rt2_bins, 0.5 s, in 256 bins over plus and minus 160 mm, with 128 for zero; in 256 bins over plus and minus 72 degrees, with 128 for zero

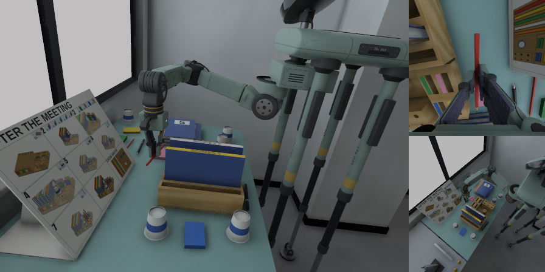R 636 241 852, -6 -1 -100, 98 -17 -6, 7. Base. Camera 460 983 1269, 1 -91 -41, -99 -6 10

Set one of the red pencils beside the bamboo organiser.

0 136 168 92 130 131 143 254 128 128 128
